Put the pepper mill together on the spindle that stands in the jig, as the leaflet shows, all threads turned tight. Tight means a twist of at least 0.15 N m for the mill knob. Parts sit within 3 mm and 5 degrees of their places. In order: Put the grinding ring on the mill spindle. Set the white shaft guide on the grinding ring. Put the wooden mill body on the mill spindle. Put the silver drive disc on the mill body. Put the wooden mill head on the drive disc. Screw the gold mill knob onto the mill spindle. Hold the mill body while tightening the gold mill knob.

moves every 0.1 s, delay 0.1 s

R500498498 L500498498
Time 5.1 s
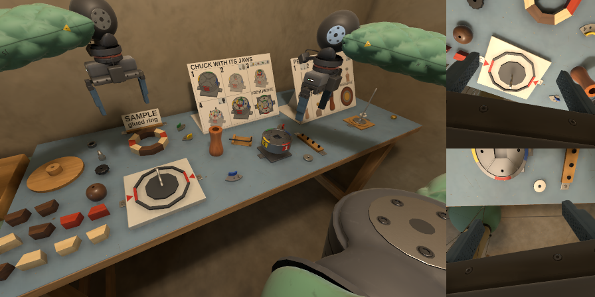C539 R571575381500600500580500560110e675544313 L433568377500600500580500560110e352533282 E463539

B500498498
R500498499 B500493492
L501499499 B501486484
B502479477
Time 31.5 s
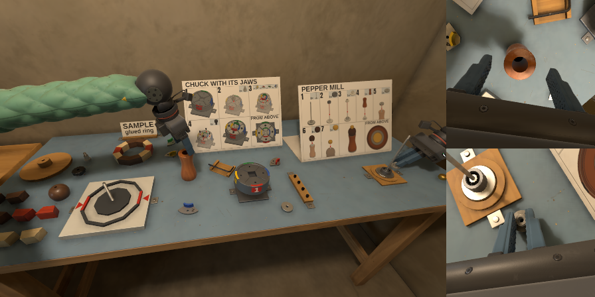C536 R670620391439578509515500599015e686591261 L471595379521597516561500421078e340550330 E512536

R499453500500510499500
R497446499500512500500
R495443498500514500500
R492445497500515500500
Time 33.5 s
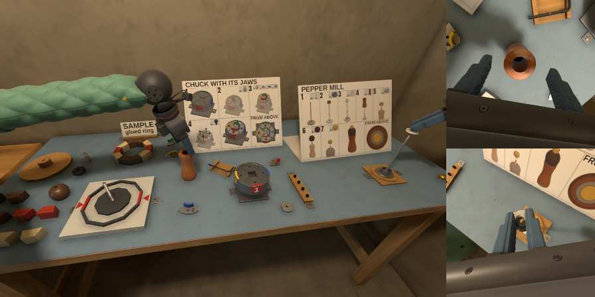C536 R652577380451579537560500580015e695575241 L471595379521597516561500421078e340550330 E512536

R499504499
R499504499
R499504499
R498505499
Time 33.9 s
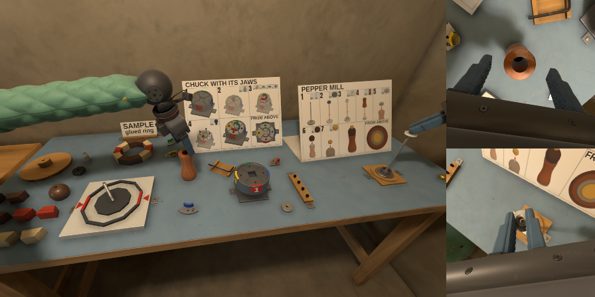C536 R652580380451579537560500580015e695575240 L471595379521597516561500421078e340550330 E512536

R498503499
R499501499
hold
hold
hold
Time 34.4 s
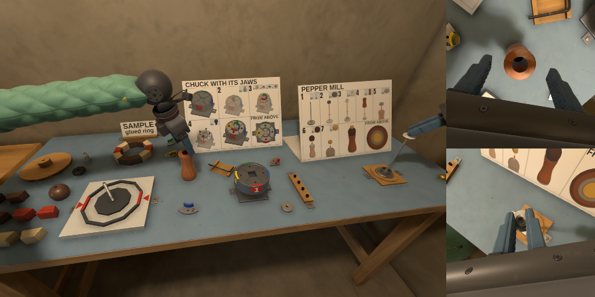C536 R652581380451579537560500580015e695576240 L471595379521597516561500421078e340550330 E512536

R498511499
R498524499
R499535499
R499538499
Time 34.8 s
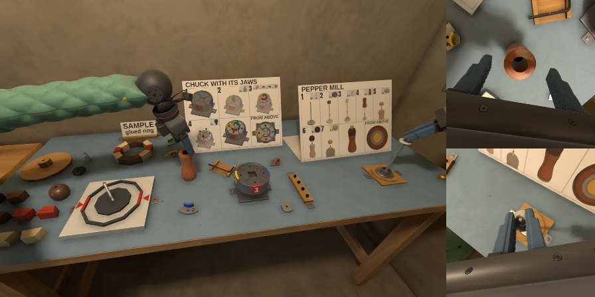C536 R651590380450579537560500580015e695578238 L471595379521597516561500421078e340550330 E512536

R499540499
R499540499
R499536499
R499530499
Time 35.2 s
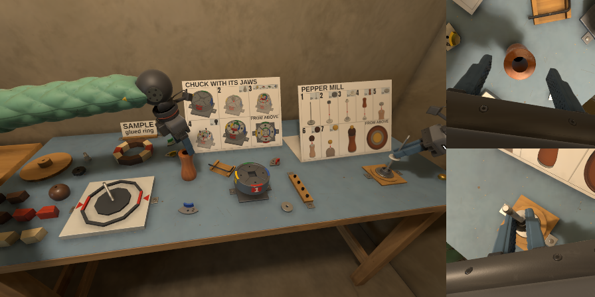C536 R651607380450579537560500580015e694581235 L471595379521597516561500421078e340550330 E512536

R499521499
R499515499
R499511499
R499509499
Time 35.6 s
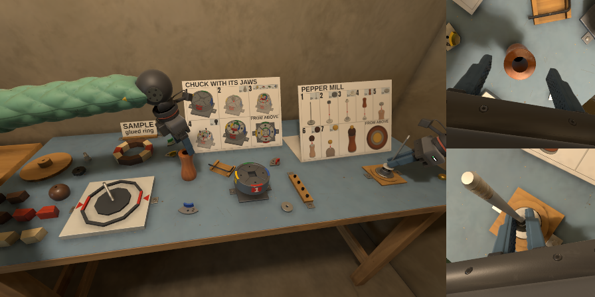C536 R651615380450579537560500580015e694583234 L471595379521597516561500421078e340550330 E512536

R499505499
hold
hold
hold
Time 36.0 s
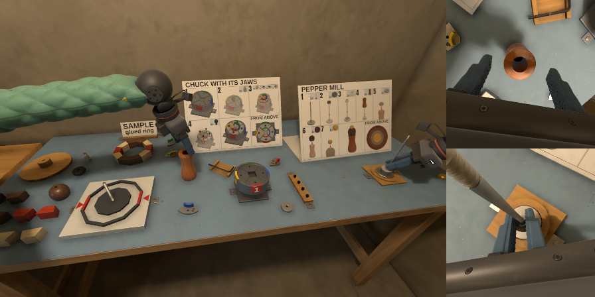C536 R651616380451579537560500580015e694584234 L471595379521597516561500421078e340550330 E512536

R499499499500500500523 L500508500500500500497
L500517500
L500520500
L499516500500500500496
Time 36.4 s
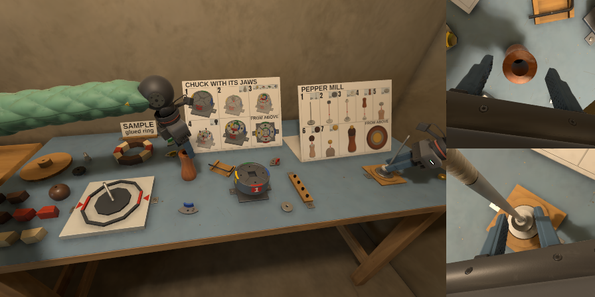C536 R651617380450579537560500580038e694584234 L472601379520597516561500421071e341553331 E512536

L499510500
L499505500
hold
L499499499
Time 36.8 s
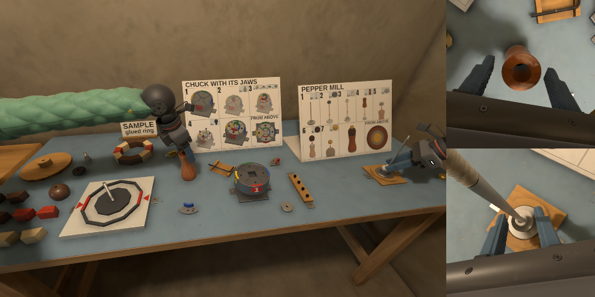C536 R651616380450579537560500580038e694584234 L472604380520597516561500421071e341554331 E512536

L499499499501500500460
L499499499501500500460
L499499499500500500460
L499499499500500500490
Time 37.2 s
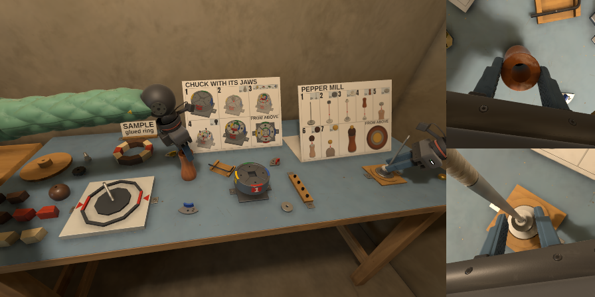C536 R651617380450579537560500580038e694584234 L472604379520597516561501421049e341554331 E512536

L499499499500500500490
L499499499500500500490
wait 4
R505490495 L500484499
R513481490 L504470499
R523471485 L518460499e517484519
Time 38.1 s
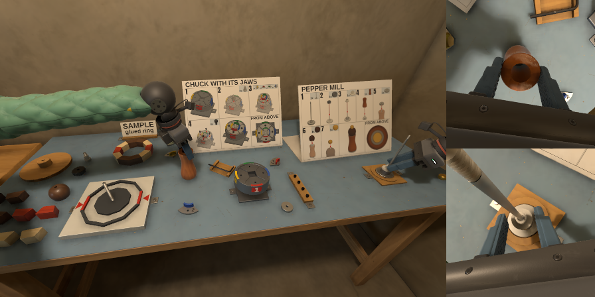C536 R655612377451579537560500580038e695582232 L473596379520597516561500421049e342552331 E512536

R528469485 L533462499e530482531
R537469492 L545465500e541480539
R541473500 L551474500e546485541
R542475505 L554480500e549486540
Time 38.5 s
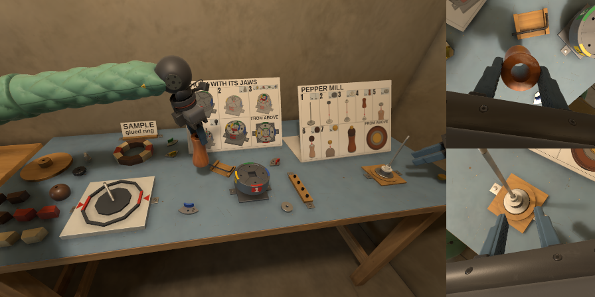C536 R668602375450578537560500580038e696577229 L489585380520597516561501421049e355544345 E512536

R540475505 L555483500e551487538
R534478504 L555485499e554489536
R526483502 L555486498e557491534
R514490501 L556486498e557490531
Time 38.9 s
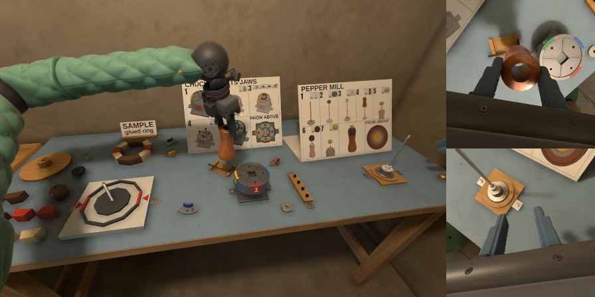C536 R684594377450578537560500580038e695576233 L515578379520597516561500421049e376539359 E512536

L556487499e558491528
L555487499e558490524
L555487500e558490521
L555486499
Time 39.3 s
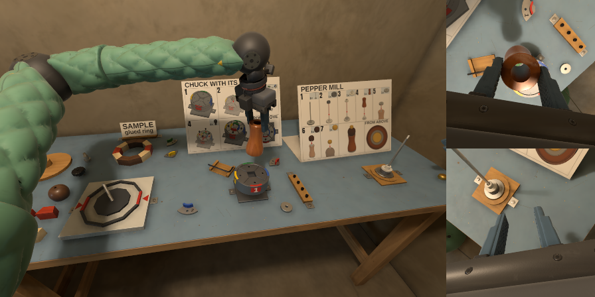C536 R684593377450579537560500580038e695576233 L539573379520597516561500421049e399533368 E512536

L555486499
L555486499
L555487499
L556487499e561491507
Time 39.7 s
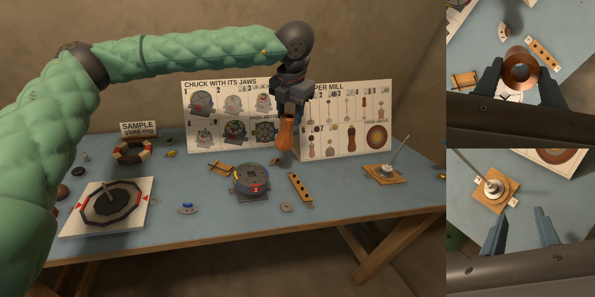C536 R684593377450579537560500580038e694576233 L559569379520597516561500421049e422529373 E512536

L555487499
L556486499
L555486499
L555486499
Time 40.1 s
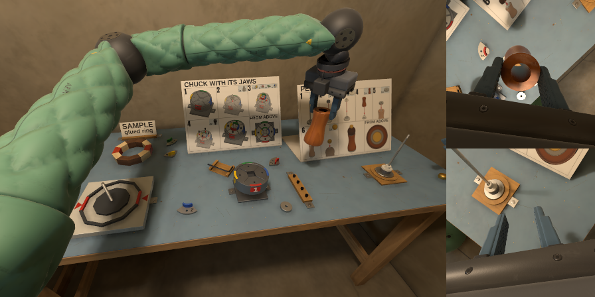C536 R683593377450579537560500580038e694576233 L583564379519597516561501421049e446524374 E512536

L554486500
L554487500
L555487499
L555489499
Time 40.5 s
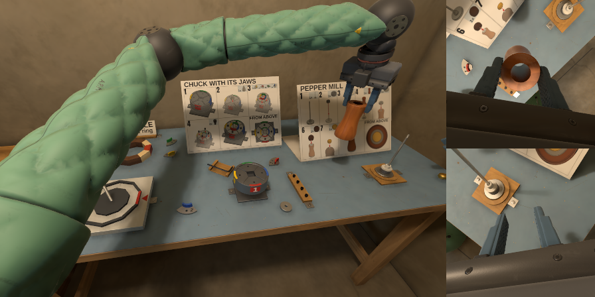C536 R683593377450579537560500580038e694576233 L609559379520597516561500421049e469522370 E512536

L554489499
L556490500
L555492500
L554494500
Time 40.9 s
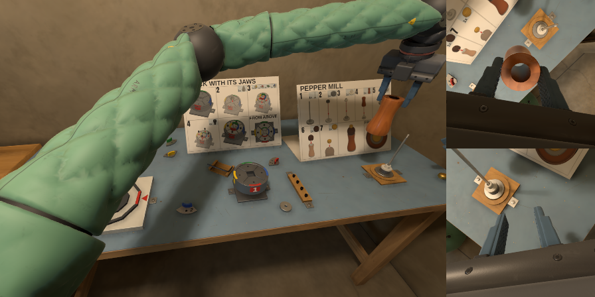C536 R683593377450579537560500580038e694576233 L629556379519597516561500421049e492520363 E512536

L554496499
L545498499
L535499499
R498497499 L518498501
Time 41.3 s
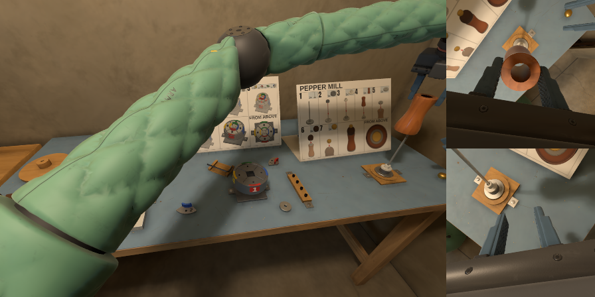C536 R682593377450579537560500580038e693576233 L649556379520597516561500421049e513521352 E512536

hold
hold
hold
hold
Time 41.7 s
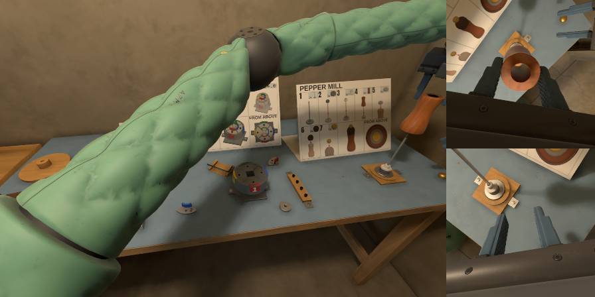C536 R682593377450579537560500580038e694576233 L651556379520597516561500421049e515521351 E512536

hold
R500499499
R500498499
hold
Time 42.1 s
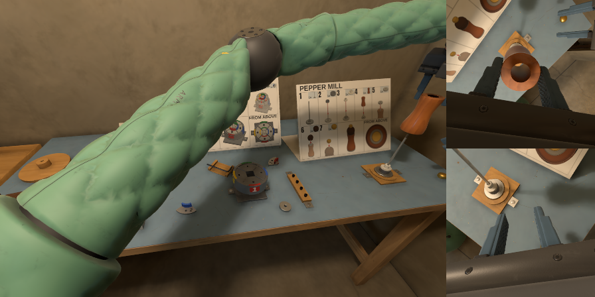C536 R683593377450579537560500580038e693576233 L651556379520597516561501421049e514521351 E512536

hold
hold
hold
L498506499
L498515499
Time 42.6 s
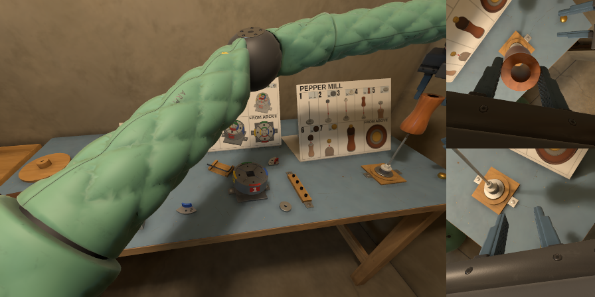C536 R683593377450579537560500580038e693576233 L651556379520597516561500421049e514522351 E512536

L498526499
L498533499
L498538499
L498541499
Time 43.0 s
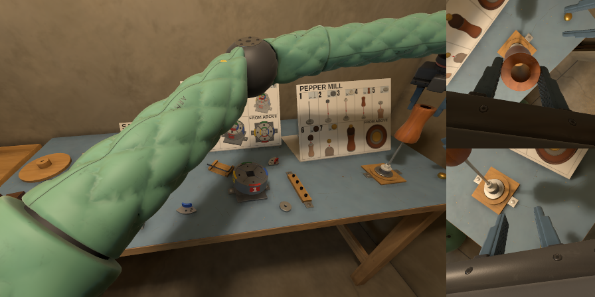C536 R683593377450579537560500580038e693576233 L651568380520597516561501421049e513529354 E512536

R499498499 L499541498
L499539498
L499534498
L498526499
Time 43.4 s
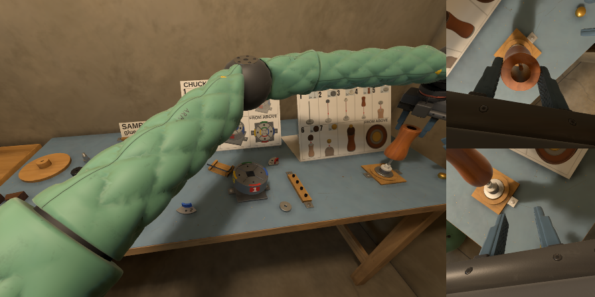C536 R683593377450579537560500580038e693576233 L651587379520597516561500421049e512537356 E512536

L498514499
L498504499
hold
hold
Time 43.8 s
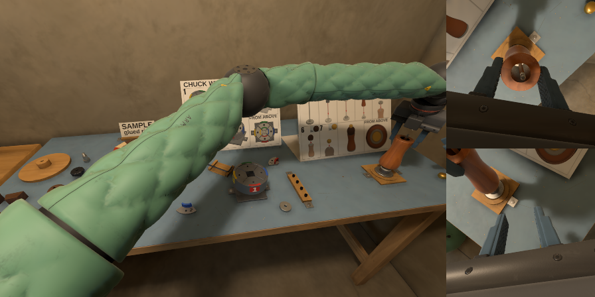C536 R683593377450579537560500580038e693576233 L651592379520597516561500421049e512539357 E512536

hold
hold
hold
L498497499
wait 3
L499499499
L499502499
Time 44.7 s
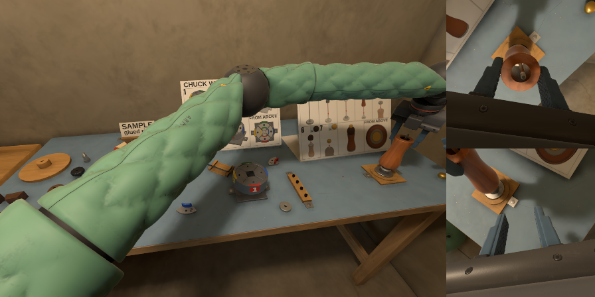C536 R683593377450579537560500580038e693576233 L651591379520597516561500421049e512539357 E512536

L499504499
L499504499
L499503499
L498504499
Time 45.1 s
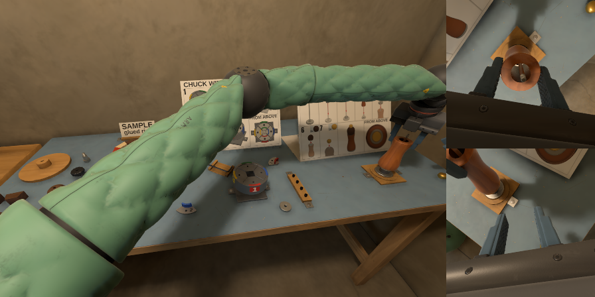C536 R683593377450579537560500580038e693576233 L651594379520597516561500421049e512540357 E512536

L498504499
L498504499
L499504499
L499504499
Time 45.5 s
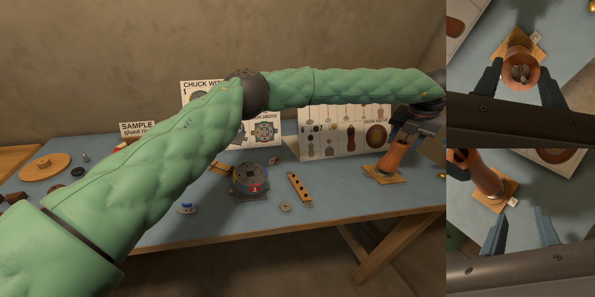C536 R683593377450579537560500580038e693576233 L651596379520597516561500421049e512542357 E512536

L498504499
L498504499
L498504499
L498503499
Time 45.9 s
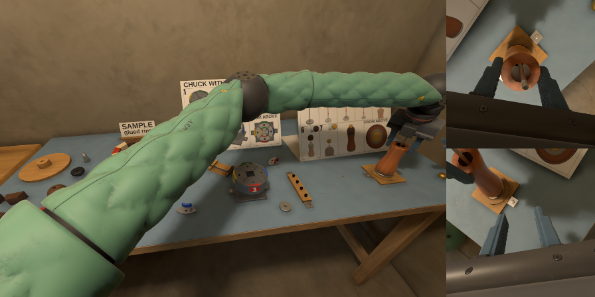C536 R683593377450579537560500580038e693576233 L651599379520597516561500421049e512543357 E512536

L498502499
hold
hold
L499499499500500500524
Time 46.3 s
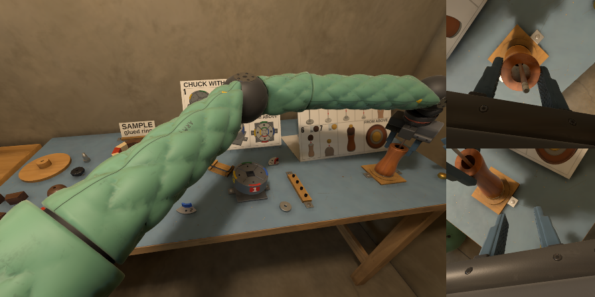C536 R683593377450579537560500580038e693576233 L651600379520597516561500421049e512544358 E512536

hold
hold
hold
R494498497500499500503 L496495497
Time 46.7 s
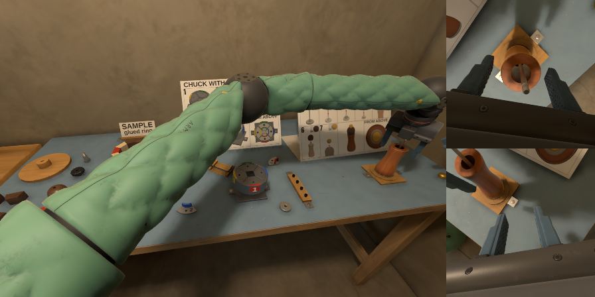C536 R683593377450579537560500580038e693576233 L651600379520597516561500421073e512544357 E512536

R480497489500497500500 L489485492
R466497481500495500500 L479477487
R456496474500494500500 L465473485500498499500
R451497472500493500500 L454478487
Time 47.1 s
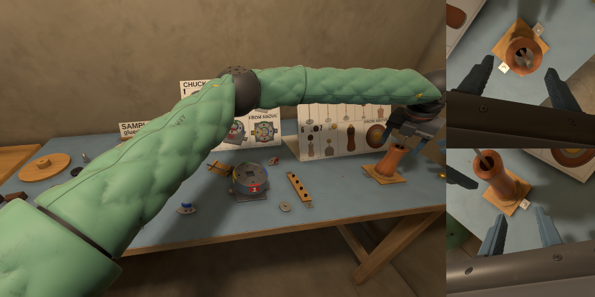C536 R668593369448579533554500584041e694574227 L640592375521596517563500422073e503538362 E512536

R450498471500492500500e502493485 L446488495500497500500
R449499471500492500504 L442498501500495500500
R451498472500492500500 L441504504499495500500
R450498472500492501500 L441504504499495500500e452499515
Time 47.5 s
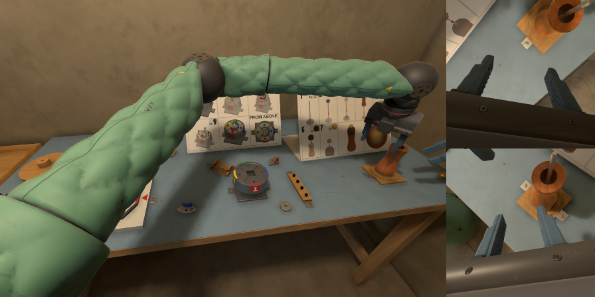C536 R649593357445579528545500590045e696570219 L618591375520596518567500426073e482535370 E512536

R447498472500492501500 L438504504500495500500e451499513
R443498472500491500505 L435503503500495500500
R440498475499491500500 L433503503500495500500
R438498479499490501500 L432503505500494500503
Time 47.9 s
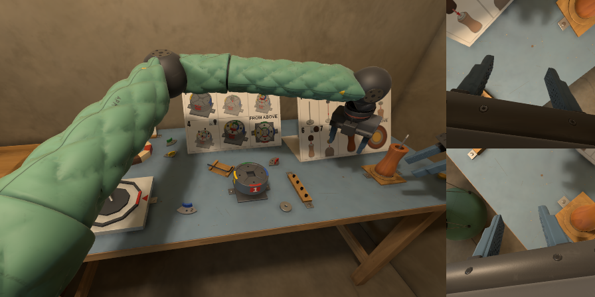C536 R625593347442579520533500594050e696569217 L591593377520596521572500431073e457534376 E512536

R439498483500491501500 L433504505500495500500
R438499486500491500504 L434504504499495500500
R436498489500491500500 L433504504500495501500
R436498493500491500500 L433504504500494501500
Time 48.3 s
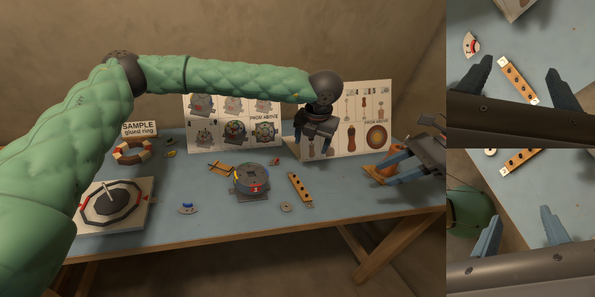C536 R600593342440579513521500598054e695574226 L565595379518596522577500436076e432535376 E512536

R437498496500491500500 L433504504500494500500e442503492
R437499499500491501504 L434503504500495500500
R436502500500490501500 L433502503500495500500
R437505500500490500503 L434503502500495500500
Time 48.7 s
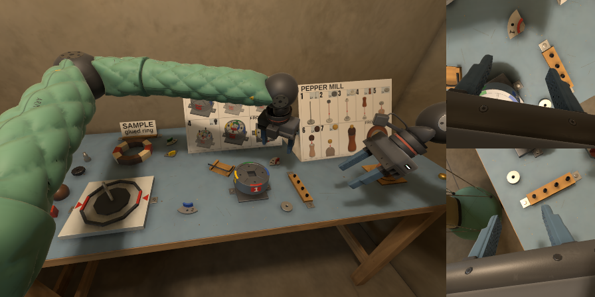C536 R575594342438579505508500600061e691584247 L538596381517596524582500442076e406536371 E512536

R440511501500490500500 L435504500500495500500
R444519500500489500500 L434503498500494500500e441507477
R453532499500489500500 L433503497500494500500e442507473
R465540499500490500503 L434502495500495500503e441507469
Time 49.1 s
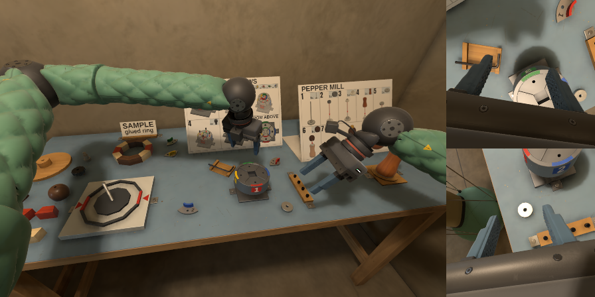C536 R554605342439579495493500600064e683595267 L512599380516595526586500449076e381538361 E512536

R481542499500492500500 L435504493500495500500e444510466
R492533499500495500500 L436502492501495500500e444509462
R499519499500498500500 L436503490501495500500
R500504499 L436503488500495500500
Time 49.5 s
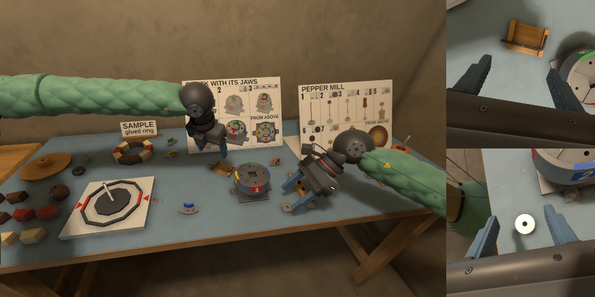C536 R551616342439579491486500599064e679602270 L485600377514595528589500455079e355542344 E512536

L436503488500494501500
L434503488500494501500
L435503488500495500500e455512443
L436503488500495500500e456512439
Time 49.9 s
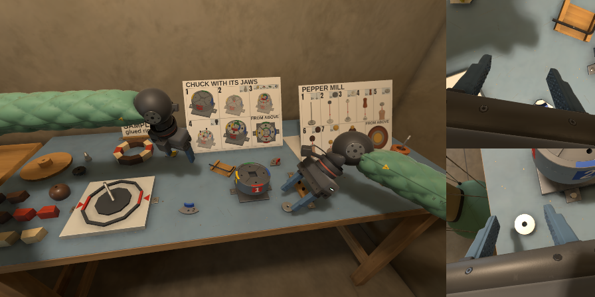C536 R551616342439579491486500599064e680602270 L458602373512595529593500462079e334548321 E512536

L437502488501494500500e462514438
L438502487501494500500e466516436
L436502487501495501500e469515433
L438502488500495501500
